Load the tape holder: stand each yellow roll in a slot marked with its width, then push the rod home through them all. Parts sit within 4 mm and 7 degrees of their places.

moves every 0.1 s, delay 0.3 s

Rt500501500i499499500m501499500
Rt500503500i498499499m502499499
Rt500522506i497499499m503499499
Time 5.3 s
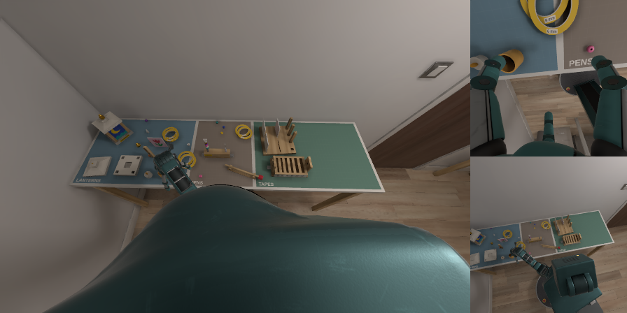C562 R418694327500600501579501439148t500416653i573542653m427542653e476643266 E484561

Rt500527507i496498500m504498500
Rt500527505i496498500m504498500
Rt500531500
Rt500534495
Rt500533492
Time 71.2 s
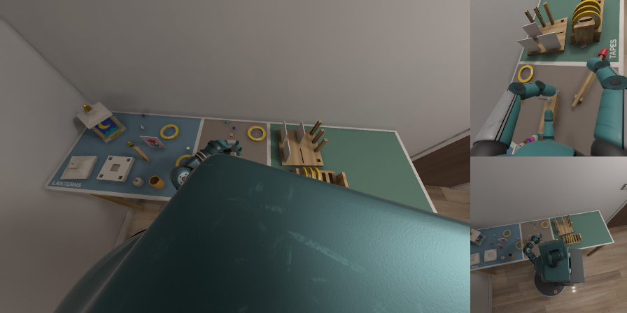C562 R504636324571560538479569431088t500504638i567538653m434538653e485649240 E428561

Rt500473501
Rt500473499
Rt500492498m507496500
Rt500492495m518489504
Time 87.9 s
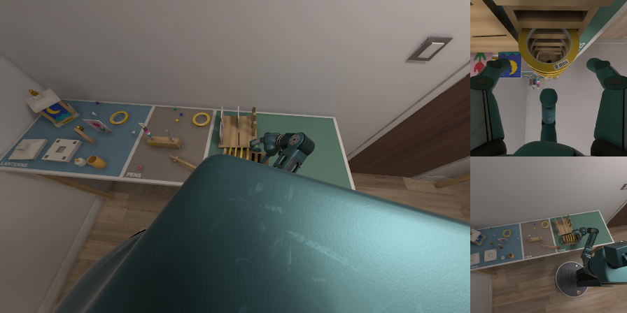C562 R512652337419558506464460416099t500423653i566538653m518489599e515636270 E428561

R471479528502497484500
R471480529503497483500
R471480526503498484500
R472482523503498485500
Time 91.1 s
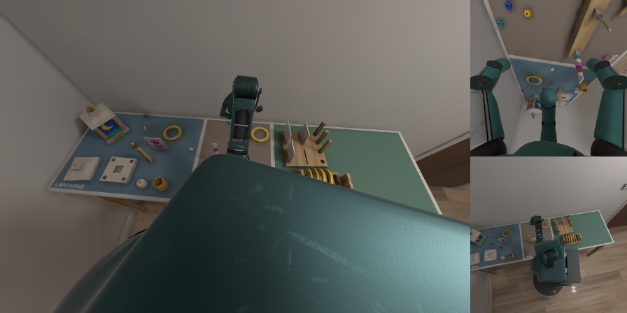C562 R489631360458590506458486410099t500423653i566538653m518489599e502623294 E428561

B561500500
B557500500
B552500500
B547500500
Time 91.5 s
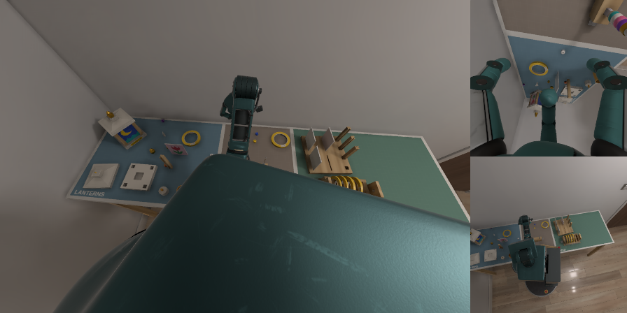C562 R489631360458590506458486410099t500423653i566538653m518489599e501623294 E428561

B541500499
B536500499
B530500500
B523500500
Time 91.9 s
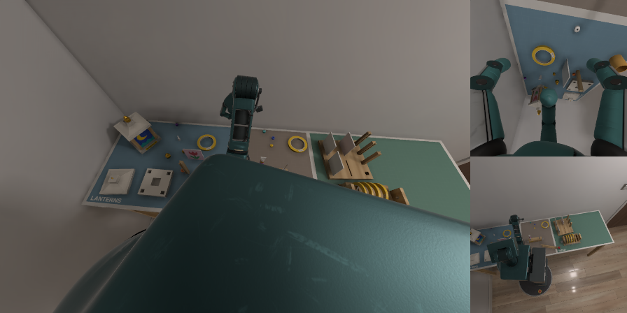C562 R489631360458591506458486410099t500423653i566538653m518489599e501623294 E428561

B516500500
B509500500
hold
hold
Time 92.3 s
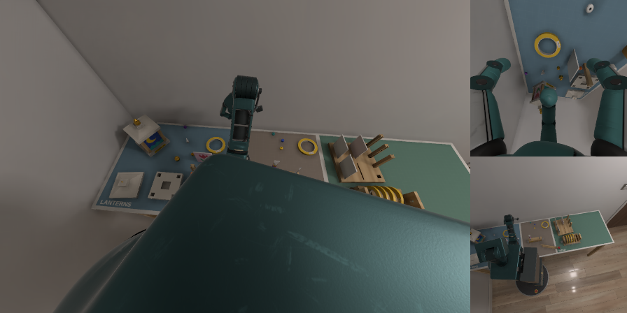C562 R489631360458591506458486410099t500423653i566538653m518489599e499623295 E428561

hold
hold
hold
R495505503500499497500
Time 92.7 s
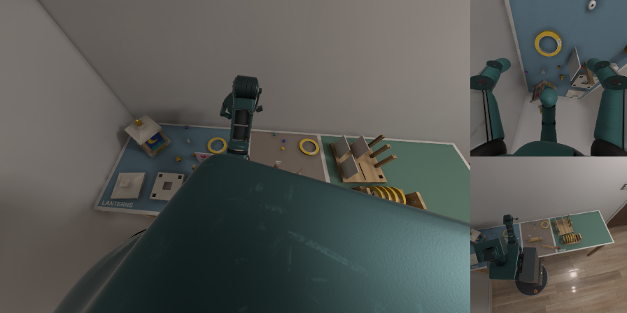C562 R489631360458590506458486410099t500423653i566538653m518489599e498623295 E428561

R491512506501498493500
R485520508501498489500
R481525510501498485500
R480527509502497483500
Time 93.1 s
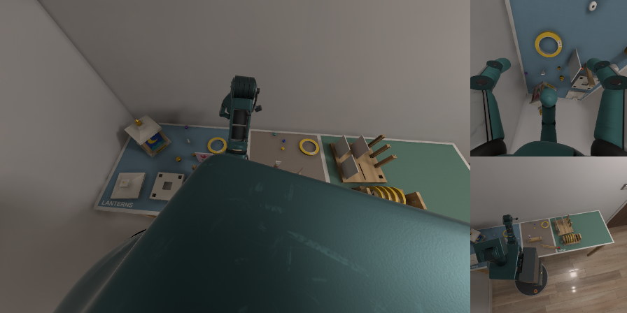C562 R488632361461592506459488410099t500423653i566538653m518489599e497623295 E428561

R481527507502498482500
R483525505501499482500
R485524503500499482500
R487523502501499483500
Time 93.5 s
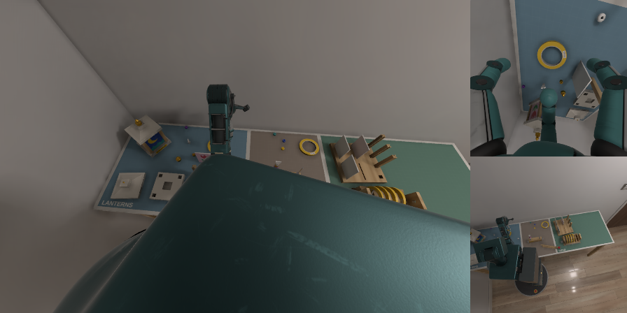C562 R481644365482598507461499408099t500423653i566538653m518489599e487626293 E428561

R487522501501499483500
R488522500501499483500
R488521499501498483500
R489520498501498483500
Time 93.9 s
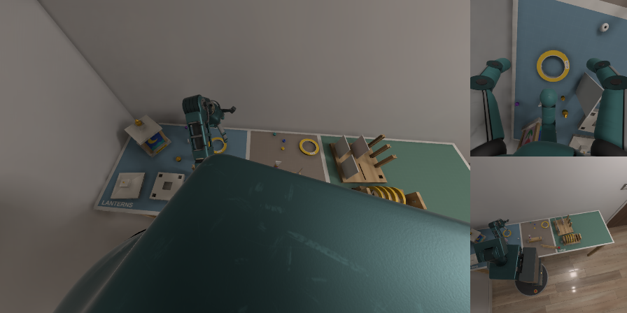C562 R475654366509599507463510408099t500423653i566538653m518489599e477629289 E428561

R489521497502498482500
R489522496502498482500
R489523495502497483500
R490524495502497484500
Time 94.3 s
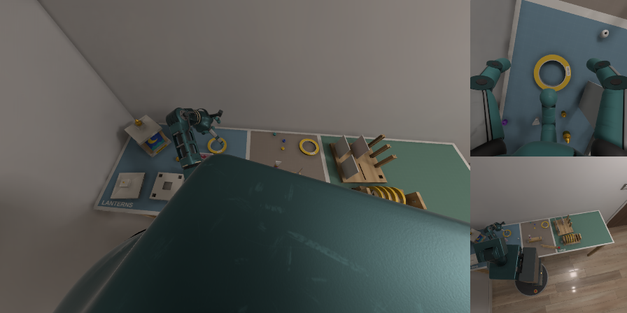C562 R471663366534593509470520407099t500423653i566538653m518489599e469630285 E428561

R491525494502496485500
R493520494502496488500
R495515495502497492500
R498508498501499496500
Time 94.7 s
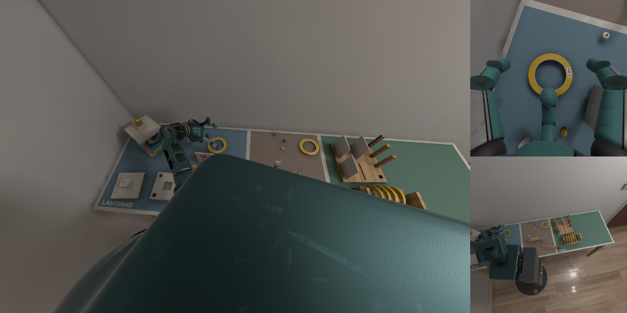C562 R467674364557581514481530407099t500423653i566538653m518489599e463631281 E428561

hold
hold
hold
hold
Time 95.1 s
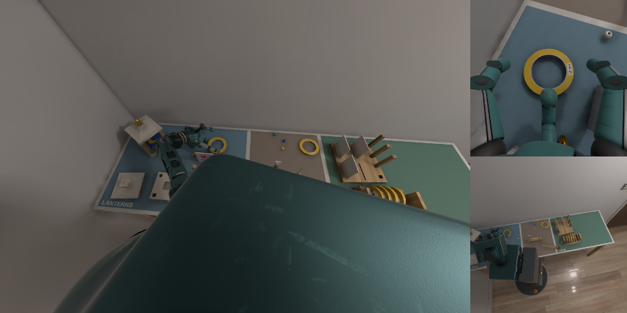C562 R465679362565574518487534407099t500423653i566538653m518489599e460630280 E428561

R500500499
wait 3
R500505500499500502500
R500510500499500505500
R501514500498500507500
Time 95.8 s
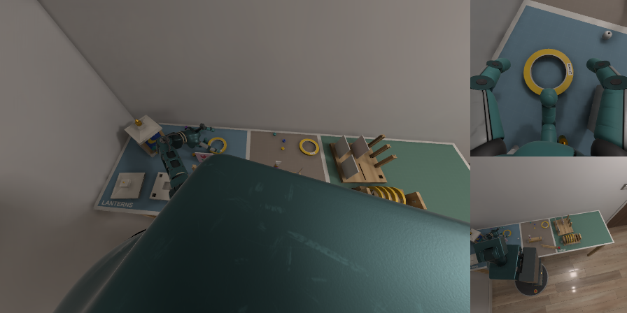C562 R465679362565574518487533407099t500423653i566538653m518489599e460630280 E428561

R501516500498499507500
R500516500499499506500
R500514499499500505500
R500508500
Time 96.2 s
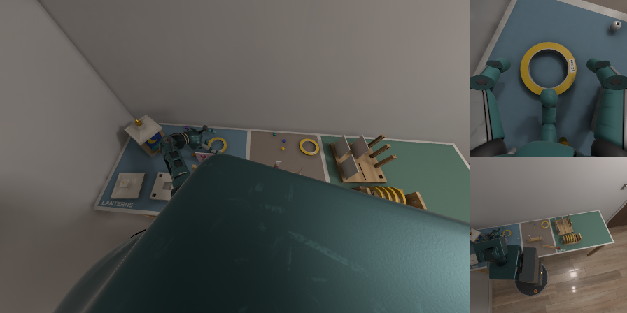C562 R465684362559579516485530406099t500423653i566538653m518489599e461631280 E428561

R500503500
hold
hold
Rt500508501i488493502
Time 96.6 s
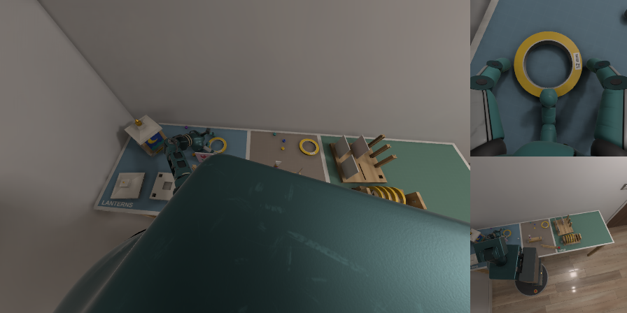C562 R465689362554583515483528405099t500423653i566538653m518489599e462631280 E428561

Rt500515503i484491503
Rt500514503i485491502
Rt500512501i486492501
Rt500512501i482490501
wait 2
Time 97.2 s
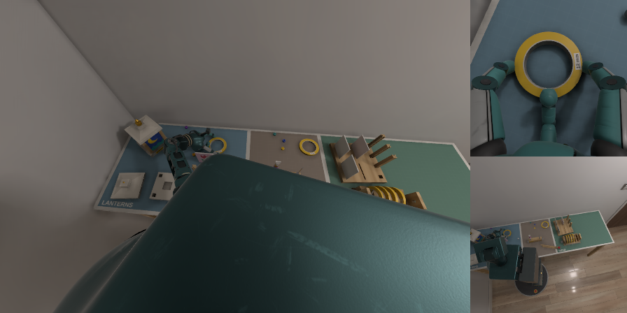C562 R465689362554583515484528405087t500432654i558533654m518489599e462631280 E428561

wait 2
R500489501501501497500
R502477501502501494500
R505472503502502497500
R510475503501503502500
R516477505500505508500
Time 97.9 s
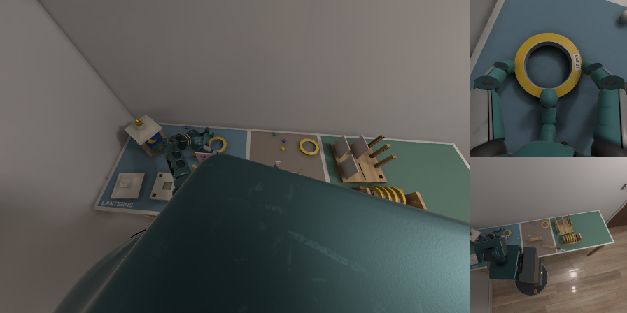C562 R465685362557581516484530406086t500433655i556532655m518489599e462631280 E428561

R520479505499505513500
R523477504499505516500
R525474501499505517500
R528471498500504518500
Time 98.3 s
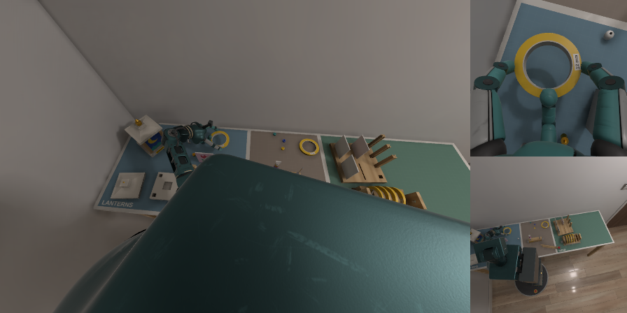C562 R470675364552584514477529407086t500433655i556532655m518489599e465632280 E428561

R531469495500504518500
R531469493500504518500
R530469492500504518500
R530470490500504517500
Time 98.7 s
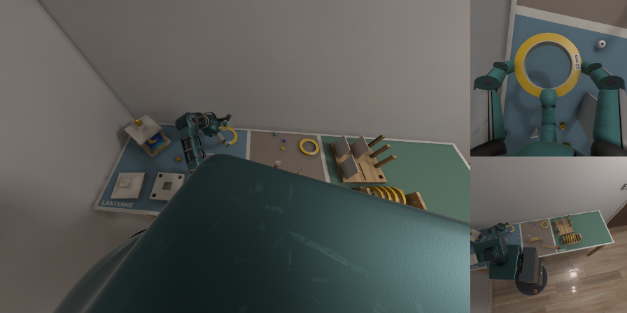C562 R481663364528595510464520409086t500433655i556532655m518489599e474634282 E428561

R529471490500504517500
R527470490500504518500
R527470489500504518500
R526471488501503517500
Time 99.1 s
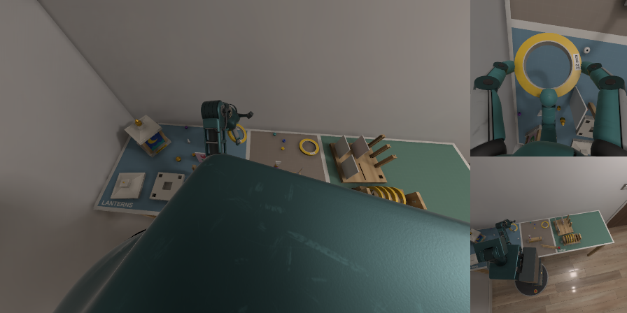C562 R494650360502600509454509411086t500433655i556532655m518489599e485633284 E428561

R525472488501503515500
R522474489501503513500
R517480490500502510500
R509489494500501505500
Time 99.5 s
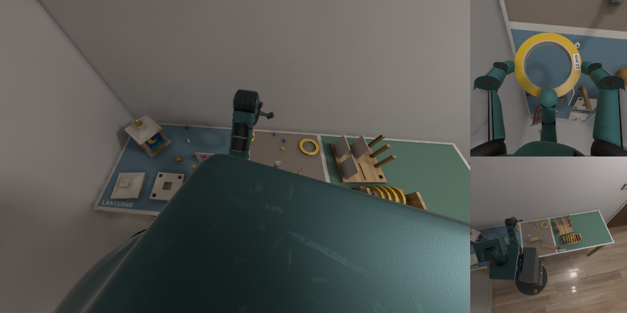C562 R505637355476596511449497414086t500433655i556532655m518489599e498629288 E428561

hold
hold
hold
hold
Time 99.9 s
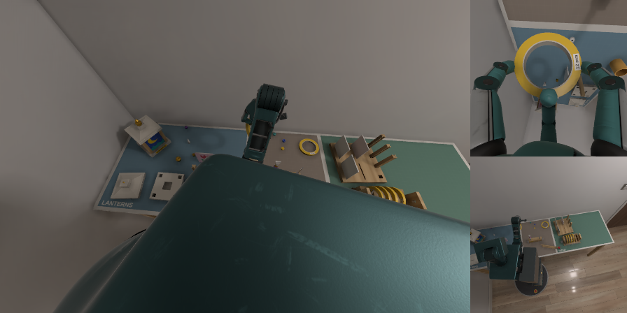C562 R511630352465593513447492415086t500433655i556532655m518489599e507626290 E428561

hold
B498500500
B494500500
B487500500
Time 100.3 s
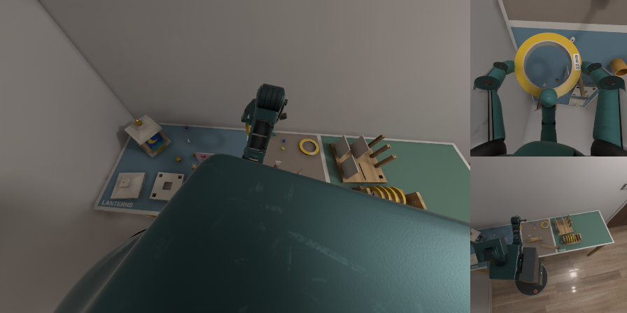C562 R511630352465593513447492415086t500433655i556532655m518489599e507626290 E428561

B479500500
R503499499500500501500 B472500500
B466500501
B461500501
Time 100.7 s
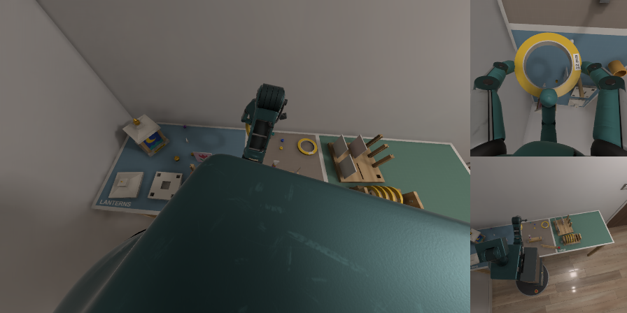C562 R511630352466593512447492415086t500433655i556532655m518489599e507626290 E428561

B455500501
B449500501
B444500501
B441500501
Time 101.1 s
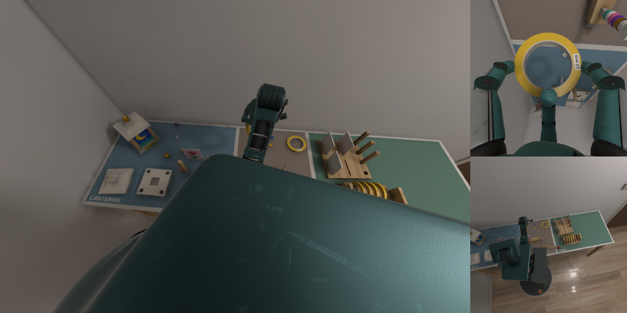C562 R511630352465593512447491415086t500433655i556532655m518489599e505626291 E428561

B437500501
B434500501
B432500501
B430500501
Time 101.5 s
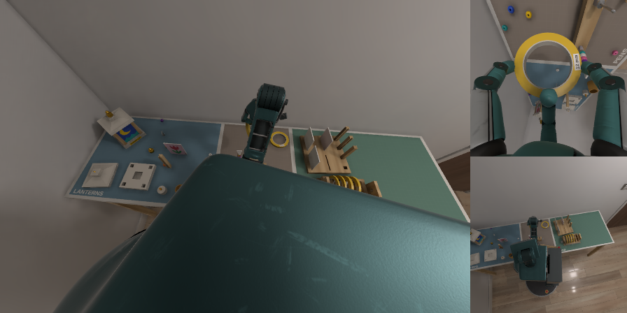C562 R511630352465593512447491415086t500433655i556532655m518489599e504626291 E428561

B429500501
B429500501
B429500501
B430500501
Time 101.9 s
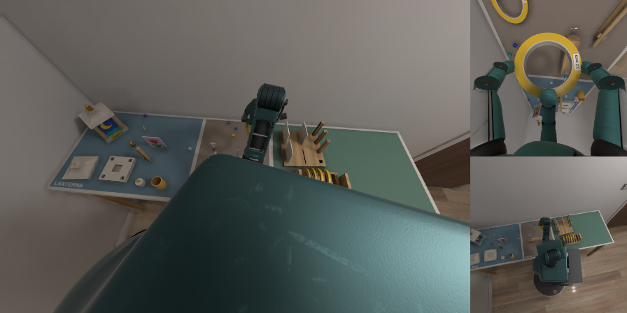C562 R511630352465593512447491415086t500433655i556532655m518489599e504625291 E428561

B432500501
B435500501
B438500501
B441500501
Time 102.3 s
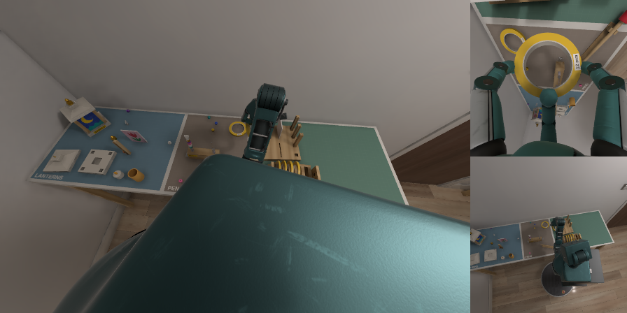C562 R511630352465593512447491415086t500433655i556532655m518489599e504626291 E428561

B446500500
B451500500
B456500500
B462500501
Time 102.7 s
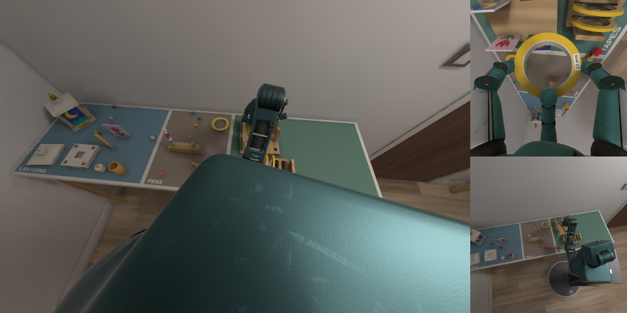C562 R510630352465593512447491415086t500433655i556532655m518489599e504626291 E428561

B468500501
B474500501
B481500500
B489500500
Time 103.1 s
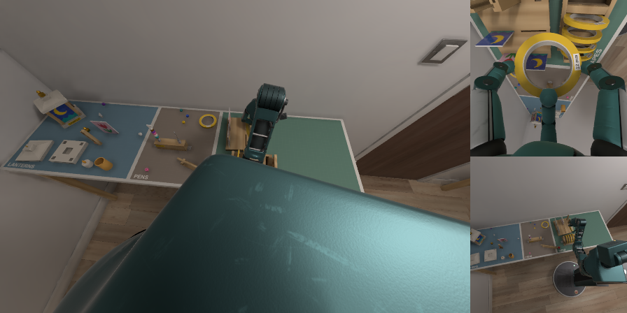C562 R510630352464593512447491415086t500433655i556532655m518489599e507626290 E428561

B495500500
hold
hold
hold
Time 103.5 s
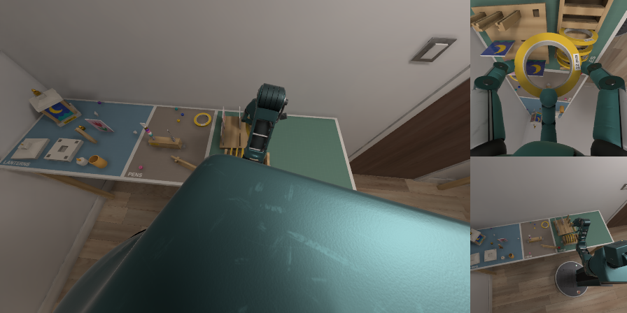C562 R510630352464593512447491415086t500433655i556532655m518489599e506626290 E428561

hold
R503503497500500503500
R505508494499500506500
R509515489499500511500
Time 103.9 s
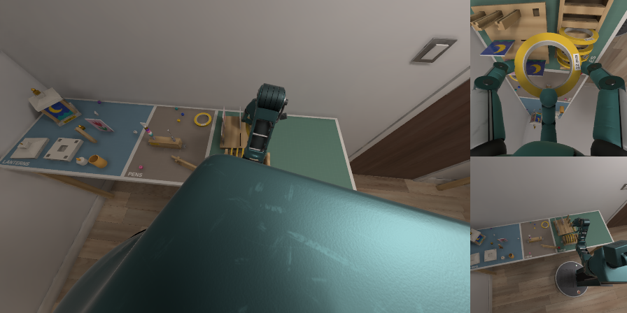C562 R511630352465593512447491415086t500433655i556532655m518489599e508626290 E428561

R513521485499500515500
R515524480499500516500
R515524479499500516500
R513523480498500517500
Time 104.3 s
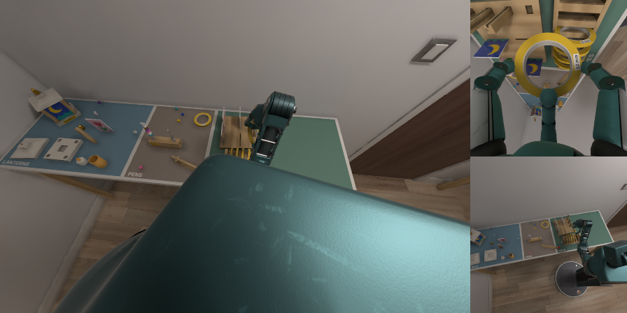C562 R513633349456589511449486415086t500433655i556532655m518489599e511627286 E428561

R510520482498500517500
R507515485499500516500
R505511488499500515500
R503507491499500512500
